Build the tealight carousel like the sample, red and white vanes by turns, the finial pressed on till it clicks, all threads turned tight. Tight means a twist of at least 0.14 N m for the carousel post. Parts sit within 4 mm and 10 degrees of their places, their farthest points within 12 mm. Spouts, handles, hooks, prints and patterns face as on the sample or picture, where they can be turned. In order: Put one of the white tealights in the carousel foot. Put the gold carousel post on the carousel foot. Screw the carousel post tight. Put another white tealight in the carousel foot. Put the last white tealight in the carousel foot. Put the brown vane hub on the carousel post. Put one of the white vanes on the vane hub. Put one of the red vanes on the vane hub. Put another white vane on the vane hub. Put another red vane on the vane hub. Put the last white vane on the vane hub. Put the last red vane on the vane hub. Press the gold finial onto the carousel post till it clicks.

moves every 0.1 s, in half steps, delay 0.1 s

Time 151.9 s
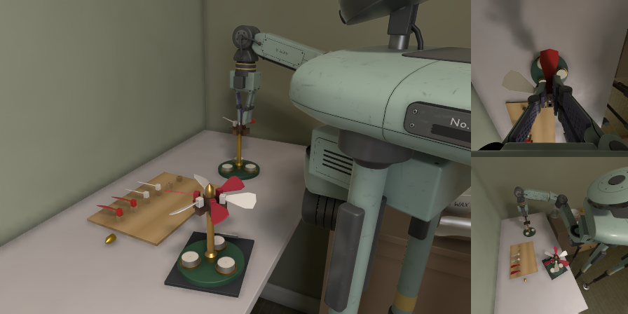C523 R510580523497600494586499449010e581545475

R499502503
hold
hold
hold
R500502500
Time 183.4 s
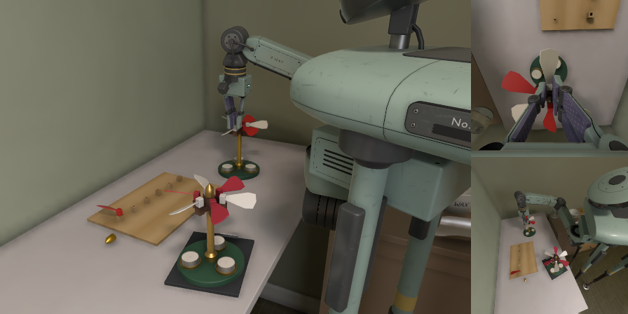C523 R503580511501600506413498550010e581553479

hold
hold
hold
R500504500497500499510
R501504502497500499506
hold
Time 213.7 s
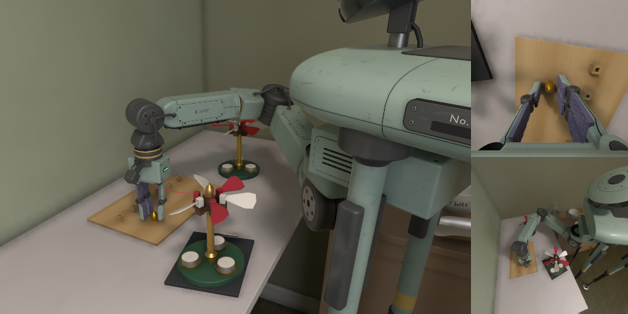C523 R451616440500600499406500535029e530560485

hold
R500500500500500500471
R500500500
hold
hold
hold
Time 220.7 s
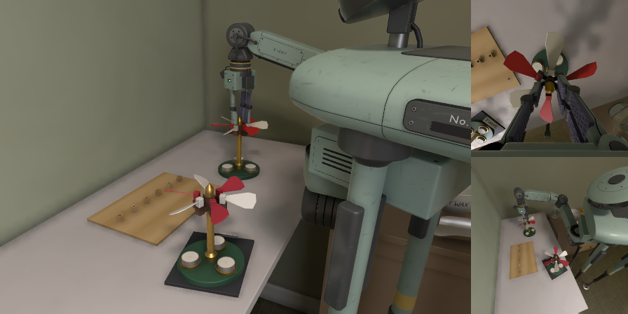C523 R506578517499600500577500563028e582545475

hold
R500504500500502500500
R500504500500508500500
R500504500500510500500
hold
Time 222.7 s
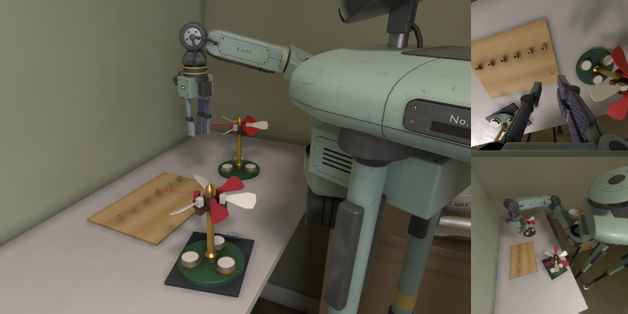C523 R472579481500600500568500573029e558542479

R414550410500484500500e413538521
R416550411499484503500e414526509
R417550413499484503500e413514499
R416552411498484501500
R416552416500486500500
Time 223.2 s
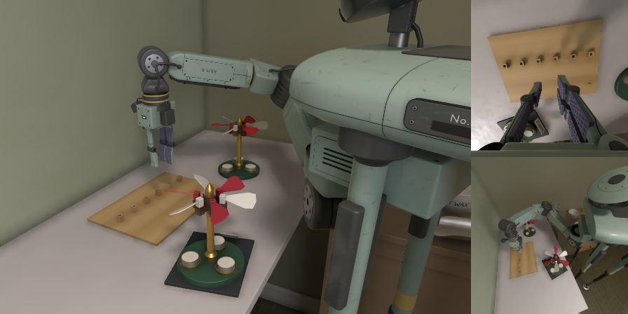C523 R449592458500600500557500582028e535548481

R416554416501486502500
R423562421499488503500
R434572429498488501500
R457572456
R480562481
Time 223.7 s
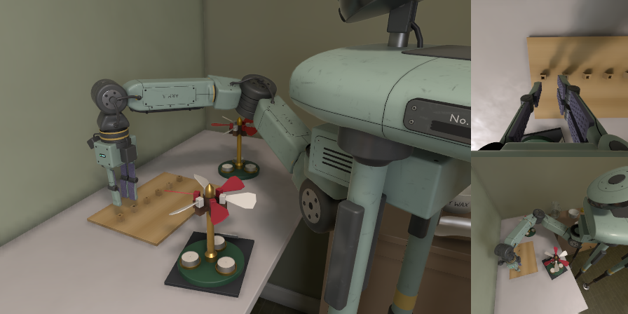C523 R431609439501600500548499588028e513554476

R494546496
R498530501
R500514500
R501504502
hold
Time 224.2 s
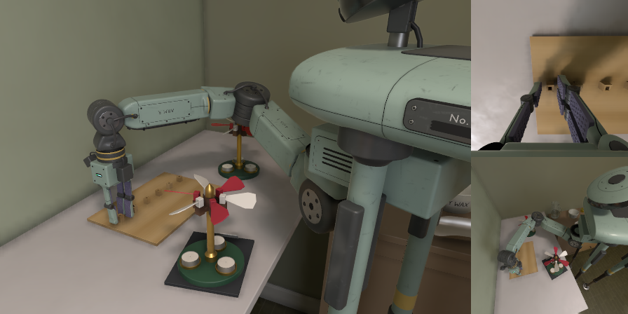C523 R430616438500600500548500588028e512557477

hold
R500500500500500500481
hold
hold
hold
hold
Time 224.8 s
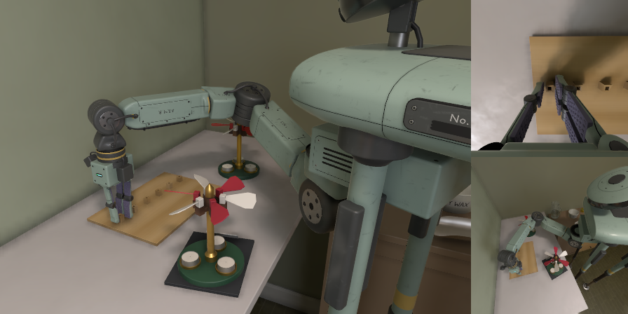C523 R430616438500600500548500588013e512557477

hold
hold
R500500500500500500495
hold
R498500492500498500500
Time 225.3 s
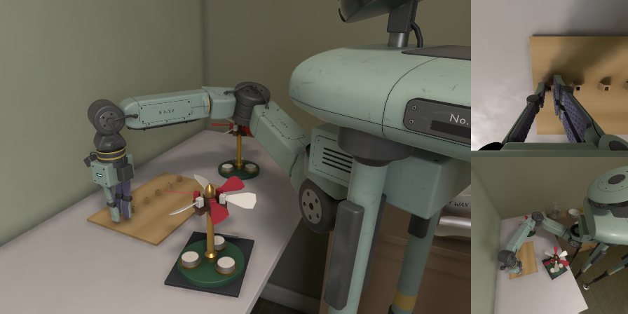C523 R430616438500600500548500588013e512557477

R496500482500496500500
R492500468500490500500
R490500460500486500500
R489498459501484502500
R490498460501484502500
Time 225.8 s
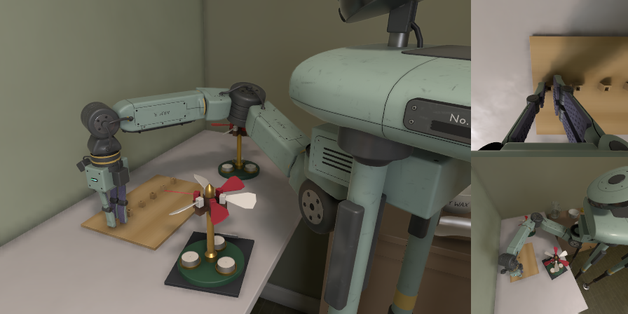C523 R429617431500600500540500592013e507557474

R491498462500484500500
R490498460500484500500
R490500460498484501500
R491500462498484501500
R493500470500488500500
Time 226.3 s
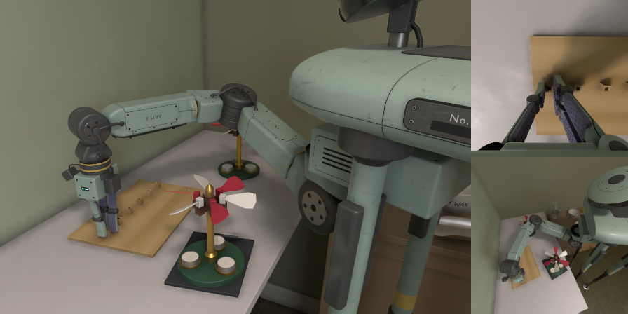C523 R426617421500600500528500596014e502558471

R494498478
R497498488500496500500
hold
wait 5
R500496500
hold
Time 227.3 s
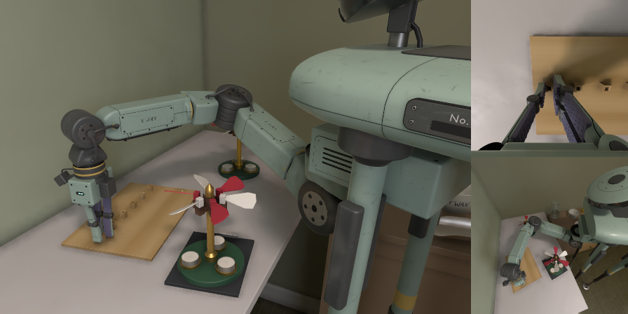C523 R425616418500600500525500597013e500558469

hold
hold
R500498500500500500540
R500498500500500500540
R501498502500500500540
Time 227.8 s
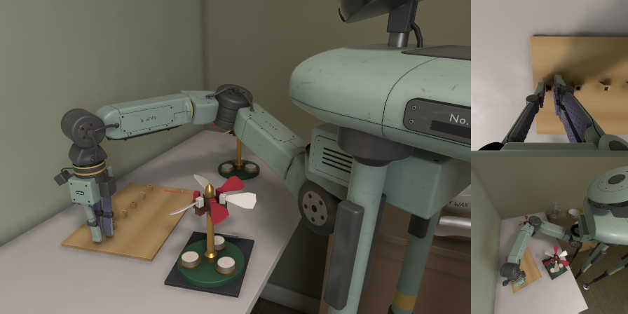C523 R425616418500600500525500597021e500557469

R501500502500500500539
hold
hold
hold
hold
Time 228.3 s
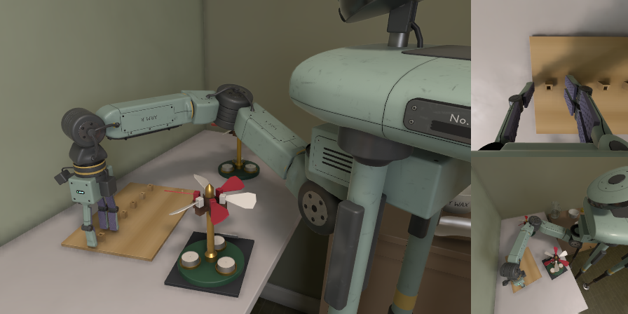C523 R425616418500600500525500597060e500557470

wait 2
R500498500
R499484498
R503466501
R513448509502502504500
R528434518503504507500e538476515
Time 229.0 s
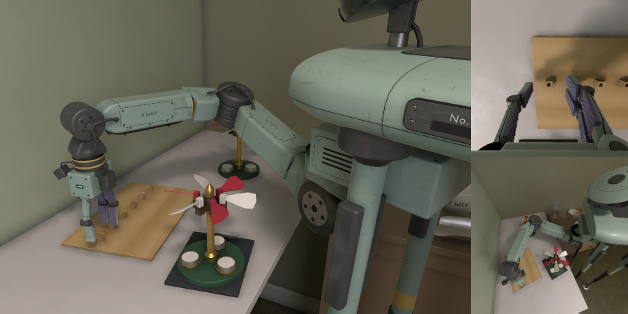C523 R426610419499600500525500597060e502554469

R548426533506508513500e557492533
R565422545508512518500e582490543
R575428551508514521500
R581428555508514523500
R583432554508514523500
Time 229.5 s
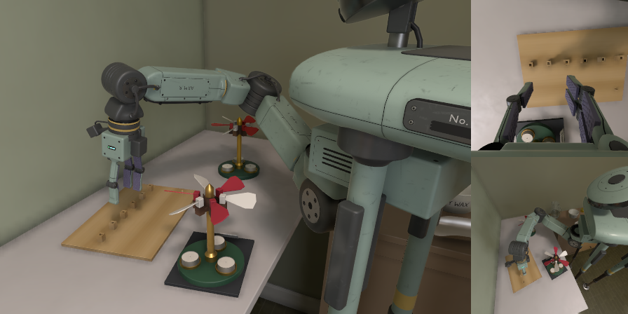C523 R443590430482598508535499594060e524549479

R580434553508514521500
R574440549506512517500e604500520
R564450543504508514500
R546466532
R528480518501502502500
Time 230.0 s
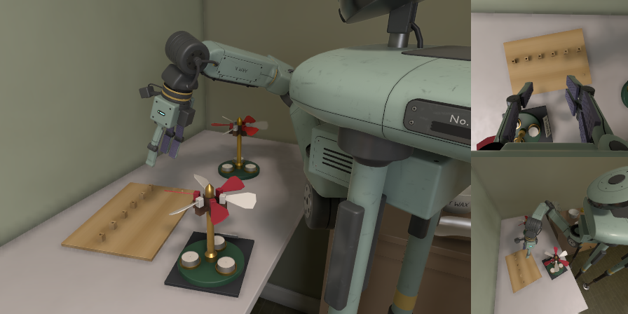C523 R461576441468594515543500590060e549548483

R512492507
R504498503
hold
hold
hold
hold
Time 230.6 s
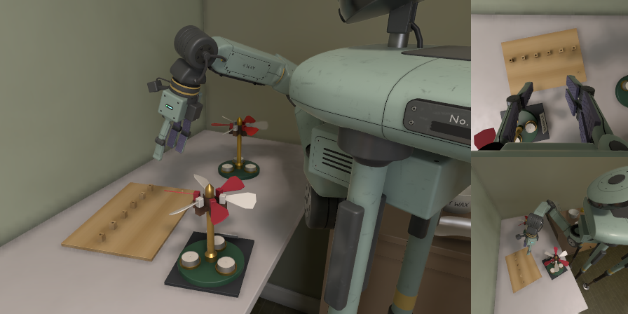C523 R462575442469594515543500590060e550549483

hold
R500502500
hold
hold
hold
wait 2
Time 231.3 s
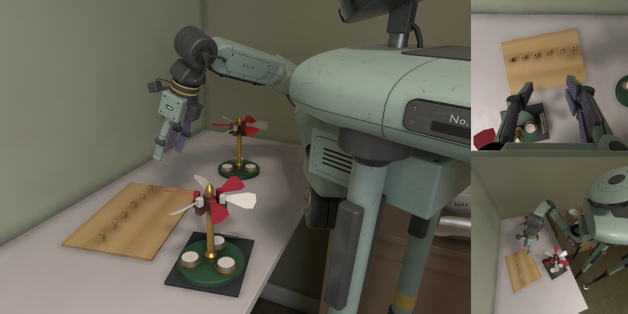C523 R462575442469594515543500590060e550549483

hold
hold
hold
hold
hold
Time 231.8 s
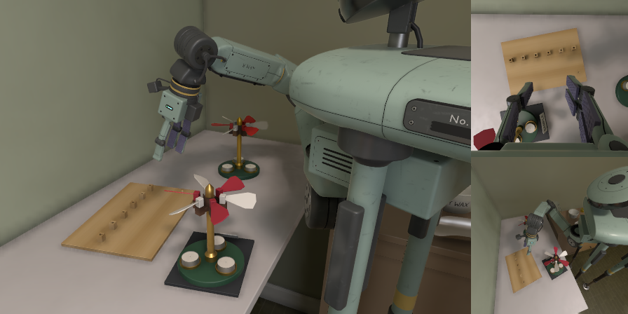C523 R462575442469594515543500590060e550549483

done
